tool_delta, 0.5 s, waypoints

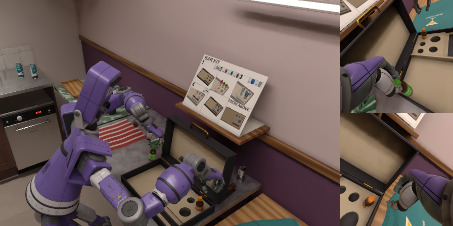R 173 887 931, 0 100 0, 84 0 54, 29, tips 15 25 124, 21 69 126, 4 69 125, -12 69 122. L -85 895 1255, -14 99 -1, -99 -14 6, 13, tips 15 -32 124, 22 -60 125, 4 -60 125, -12 -55 122. Base. Camera 1077, 0 48 88, 100 0 0

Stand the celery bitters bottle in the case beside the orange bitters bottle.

R500500500500500500499t500500500i500500499m500499500 L647364501511495546487t502485495i498510496m499504499 B500500500
